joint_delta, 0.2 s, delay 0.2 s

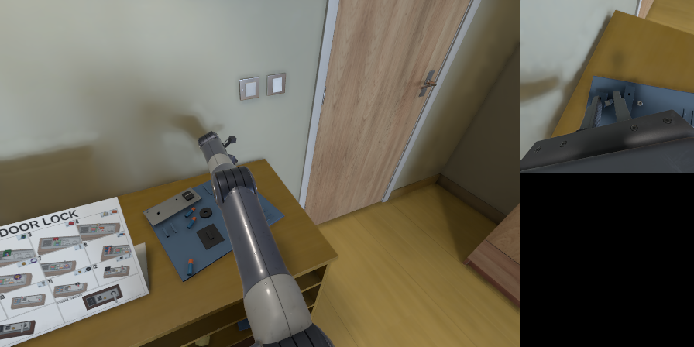R joints 13 83 14 -21 65 51, 786 -244 61, 24 -39 -89, -85 -52 0, 24. Torso joints 478. Base. Camera 13 106 734, 64 -43 -64, -55 -83 0

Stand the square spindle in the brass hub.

R500499501500500500476 B500500500
